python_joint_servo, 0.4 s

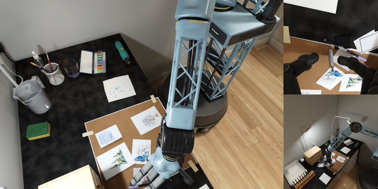R joints -34 61 17 77 -24 40 49, 656 574 59, 8 6 -100, 98 19 9, 45, tips 0 -42 167, 30 125 157, 0 26 160, -30 125 157. Torso joints 525. Camera 809 708 835, -24 -53 -81, -91 41 0
arm.servo_j([-0.591, 1.063, 0.298, 1.343, -0.418, 0.699, 0.852])
arm.gripper.move(0.045)
arm.move_thumb(0.000, -0.042, 0.167)
arm.move_index(0.030, 0.125, 0.157)
arm.move_middle(0.000, 0.026, 0.160)
arm.move_ring(-0.030, 0.125, 0.157)
torso.move(0.525)

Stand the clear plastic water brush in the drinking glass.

arm.servo_j([-0.612, 1.078, 0.285, 1.310, -0.433, 0.725, 0.846])
arm.gripper.move(0.028)
arm.move_thumb(0.000, -0.029, 0.158)
arm.move_middle(0.000, 0.022, 0.160)
